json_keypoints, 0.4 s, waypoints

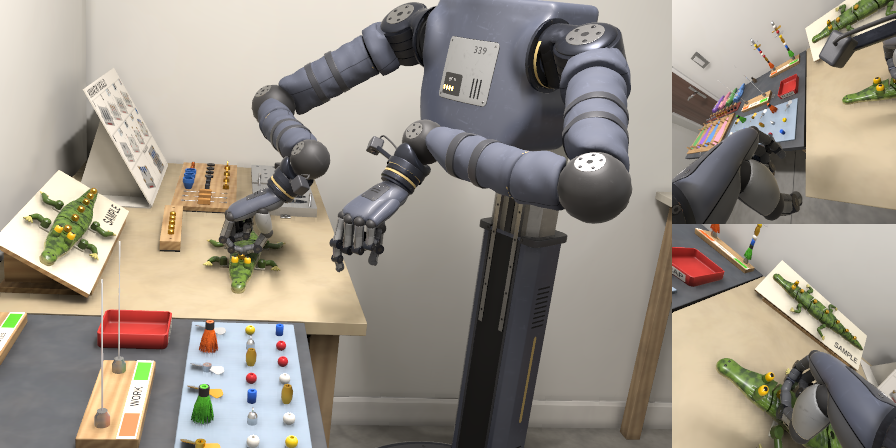R 480 -160 31, 4 -2 -100, 85 -53 5, 0, tips 17 43 105, 19 52 106, 6 45 63, -10 43 56, -22 42 51. L 419 100 103, 0 0 -100, -100 0 0, 34, tips 15 -13 124, 15 -80 125, 6 -43 74, -10 -41 66, -21 -39 60. Base. Camera 1177 1019 527, -58 -76 -29, -80 59 9
{"right": {"points": [475.1, -158.3, 150.9, 471.8, -155.2, 30.6, 488.8, -165.7, 31.5], "thumb": [16.8, 42.8, 105.0], "index": [19.4, 52.0, 106.5], "middle": [6.4, 44.6, 62.8], "ring": [-10.1, 43.2, 55.8], "little": [-22.2, 42.0, 50.8]}, "left": {"points": [419.1, 100.4, 223.4, 392.1, 100.3, 103.4, 446.0, 100.4, 103.4], "thumb": [15.3, -12.7, 124.1], "index": [15.1, -80.2, 125.5], "middle": [6.3, -43.2, 73.9], "ring": [-9.8, -40.6, 66.2], "little": [-21.1, -39.1, 59.5]}, "base": [0.0, 0.0, 0.000]}

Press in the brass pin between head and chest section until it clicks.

{"right": {"points": [477.3, -160.4, 156.1, 472.3, -157.9, 35.8, 489.3, -168.4, 36.6], "thumb": [18.8, 46.9, 100.2], "index": [20.4, 47.0, 101.6], "middle": [6.4, 43.6, 69.8], "ring": [-10.1, 42.2, 59.8], "little": [-21.2, 40.0, 55.8]}, "left": {"points": [420.7, 99.6, 223.2, 393.4, 99.5, 103.2, 447.4, 99.7, 103.1], "thumb": [15.0, -12.5, 124.1], "index": [14.7, -80.4, 125.4], "middle": [6.3, -43.7, 73.4], "ring": [-9.9, -40.6, 65.7], "little": [-21.5, -38.7, 59.0]}}
